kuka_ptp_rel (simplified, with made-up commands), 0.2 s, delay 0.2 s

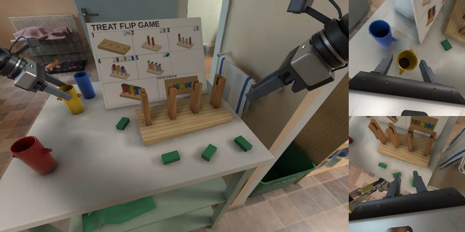R joints 65 69 -36 127 -84 85 9, 398 -212 195, 39 42 -82, 73 -69 0, 34. L joints 75 48 -58 56 -79 80 -57, 605 325 93, 30 -52 -80, -87 -49 -1, 71. Torso joints 350. Base. Camera 123 -7 381, 74 -6 -67, -9 -100 0

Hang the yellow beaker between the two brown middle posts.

L: PTP_REL {A1 -0.33, A2 -0.11, A3 -0.03, A4 -0.11, A5 -0.02, A6 -0.34, A7 -0.20}
